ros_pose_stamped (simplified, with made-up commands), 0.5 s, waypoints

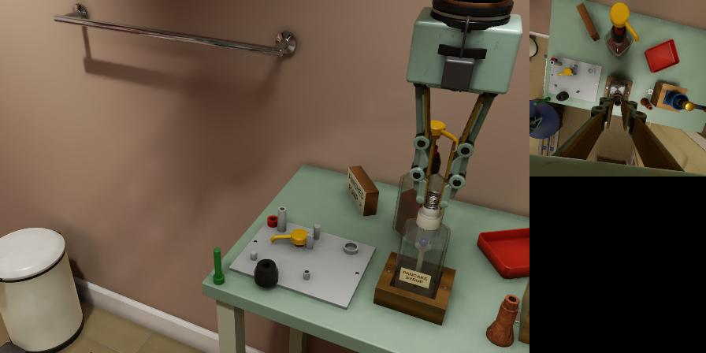R 821 655 203, 0 0 -100, 100 7 0, 18. Camera 872 -13 600, -37 77 -52, 90 43 0
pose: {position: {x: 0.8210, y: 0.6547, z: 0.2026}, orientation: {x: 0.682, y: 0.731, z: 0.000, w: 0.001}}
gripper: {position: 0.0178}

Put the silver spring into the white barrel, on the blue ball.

pose: {position: {x: 0.8209, y: 0.6546, z: 0.1949}, orientation: {x: 0.682, y: 0.731, z: -0.003, w: 0.000}}
gripper: {position: 0.0341}
